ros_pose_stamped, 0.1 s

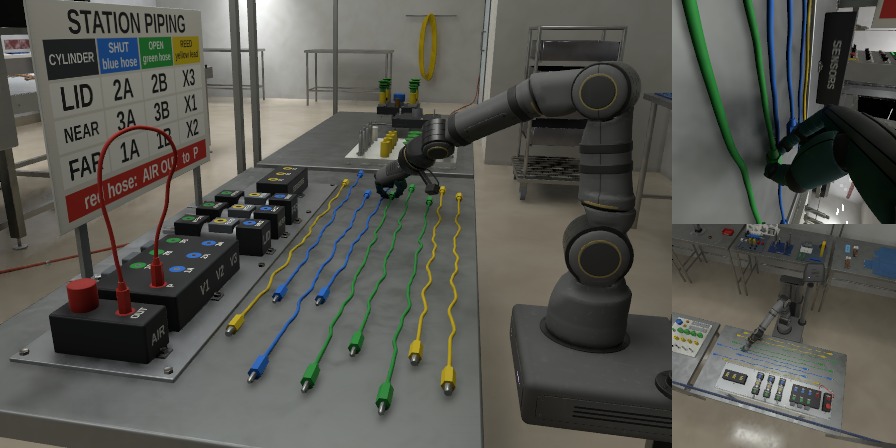R 439 -263 7, -4 -69 -72, 100 0 -5, 1, tips 13 30 104, 15 51 106, 5 37 57. Base. Camera 302 1010 357, 19 -93 -31, -98 -20 0
pose: {position: {x: 0.4387, y: -0.2632, z: 0.0075}, orientation: {x: 0.649, y: 0.662, z: -0.281, w: 0.247}}
gripper: {position: 0.0012}
thumb: {thumb_x: 0.0130, thumb_y: 0.0302, thumb_z: 0.1039}
index: {index_x: 0.0153, index_y: 0.0509, index_z: 0.1056}
middle: {middle_x: 0.0053, middle_y: 0.0370, middle_z: 0.0574}
base: {forward: 0.0000, left: 0.0000, turn_left: 0.000}

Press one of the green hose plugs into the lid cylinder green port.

pose: {position: {x: 0.4459, y: -0.2506, z: 0.0390}, orientation: {x: 0.659, y: 0.665, z: -0.264, w: 0.234}}
gripper: {position: 0.0000}
thumb: {thumb_x: 0.0149, thumb_y: 0.0500, thumb_z: 0.0959}
index: {index_x: 0.0168, index_y: 0.0282, index_z: 0.0949}
middle: {middle_x: 0.0053, middle_y: 0.0370, middle_z: 0.0553}
base: {forward: 0.0000, left: -0.0001, turn_left: 0.000}
